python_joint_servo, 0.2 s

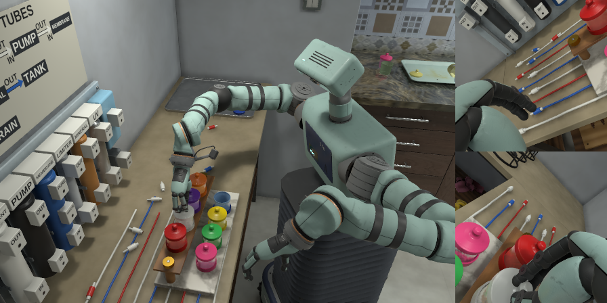R joints 107 28 -70 70 112 -67 25, 578 116 1012, -2 6 -100, 50 86 4, 5, tips 12 27 105, 21 42 105, 5 48 105. L joints 121 120 -92 123 116 -77 50, 438 400 1063, 0 0 -100, -100 4 0, 64, tips 13 -1 105, 20 -77 105, 5 -78 105. Torso joints 179. Base. Camera 638 846 1727, -20 -78 -59, -97 24 0
right.servo_j([1.874, 0.491, -1.225, 1.225, 1.961, -1.163, 0.434])
right.gripper.move(0.005)
right.move_thumb(0.012, 0.027, 0.105)
right.move_index(0.021, 0.042, 0.105)
right.move_middle(0.005, 0.048, 0.105)
left.servo_j([2.113, 2.092, -1.608, 2.145, 2.031, -1.349, 0.871])
left.gripper.move(0.064)
left.move_thumb(0.013, -0.001, 0.105)
left.move_index(0.020, -0.077, 0.105)
left.move_middle(0.005, -0.078, 0.105)
torso.move(0.179)
base.move(0.000, 0.000, 0.000)

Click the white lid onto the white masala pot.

right.servo_j([1.872, 0.491, -1.225, 1.225, 1.961, -1.163, 0.434])
right.gripper.move(0.009)
right.move_thumb(0.012, 0.025, 0.105)
right.move_index(0.021, 0.044, 0.105)
right.move_middle(0.005, 0.050, 0.105)
left.servo_j([2.112, 2.091, -1.609, 2.145, 2.030, -1.348, 0.871])
